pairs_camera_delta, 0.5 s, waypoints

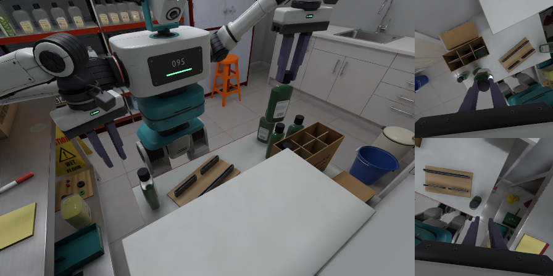R -243 53 487, 2 76 65, -67 49 -55, 26. L 231 -181 541, 2 75 66, -96 19 -19, 30. Base. Camera 586, -2 -76 -65

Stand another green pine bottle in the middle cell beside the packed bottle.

R: position x=+0 y=+0 z=+0 rotation rx=+0.1 ry=+0.0 rz=+0.0 | L: position x=+91 y=+32 z=-40 rotation rx=-0.7 ry=-12.0 rz=-11.0 grip=-6 | base forward=+0 left=+0 turn_left=+0.0
